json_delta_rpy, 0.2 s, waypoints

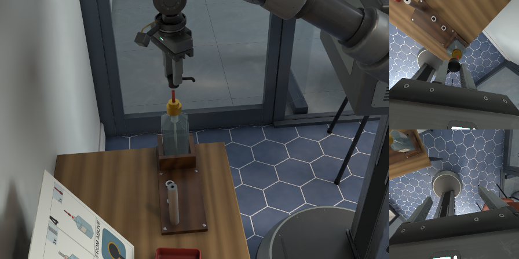R 328 -205 393, 0 0 -100, 0 -100 0, 110. L 533 38 284, 0 0 -100, 51 -86 0, 28. Base. Camera 513 1070 964, -2 -77 -63, -100 4 -2

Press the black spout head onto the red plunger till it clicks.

{"right": {"position": {"x": 0.0, "y": 0.2, "z": 0.0}}, "left": {"position": {"x": 2.1, "y": -9.5, "z": 0.7}, "grip": 0.18}, "base": {"forward": -0.1, "left": 0.0, "turn_left": 0.0}}
